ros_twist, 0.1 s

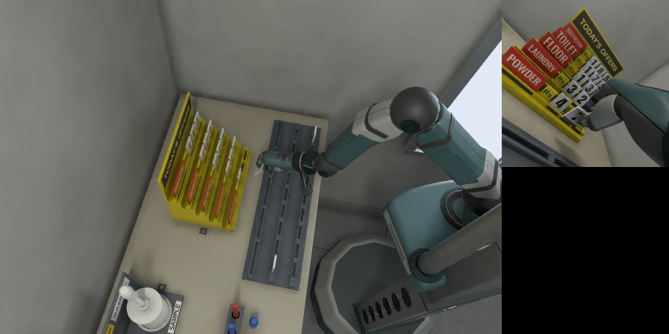R 382 491 89, 32 34 -89, 42 79 45, 0, tips 15 39 124, 16 55 125, 7 44 63. Base. Camera -200 691 1245, 45 -13 -88, -22 -98 3

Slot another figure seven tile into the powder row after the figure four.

twist: {linear: {x: 0.071, y: 0.083, z: -0.032}, angular: {x: 0.15, y: -0.14, z: -0.01}}
gripper: {position: 0.000}
thumb: {thumb_x: 0.000, thumb_y: 0.000, thumb_z: 0.000}
index: {index_x: 0.000, index_y: 0.000, index_z: 0.000}
middle: {middle_x: 0.000, middle_y: 0.000, middle_z: 0.000}
cmd_vel: {linear: {x: 0.000, y: 0.000}, angular: {z: 0.00}}
